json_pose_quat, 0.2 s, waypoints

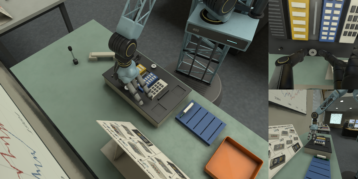R 675 -219 106, 0 1 -100, 25 97 1, 37, tips 0 -32 176, 30 125 157, 0 29 178, -30 125 156. Base. Camera 1115 100 899, -46 -30 -84, -50 87 -3
{"arm": {"position": [0.675, -0.219, 0.106], "rotation": [0.001, 0.126, 0.992, 0.004], "gripper": 0.037, "thumb": [0.000, -0.032, 0.176], "index": [0.030, 0.125, 0.157], "middle": [0.000, 0.029, 0.178], "ring": [-0.030, 0.125, 0.156]}, "base": [0.000, 0.000, 0.000]}

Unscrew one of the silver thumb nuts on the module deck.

{"arm": {"rotation": [0.002, 0.342, 0.940, 0.003], "gripper": 0.036, "thumb": [0.000, -0.031, 0.176], "index": [0.030, 0.126, 0.157], "middle": [0.000, 0.028, 0.178], "ring": [-0.030, 0.126, 0.156]}}
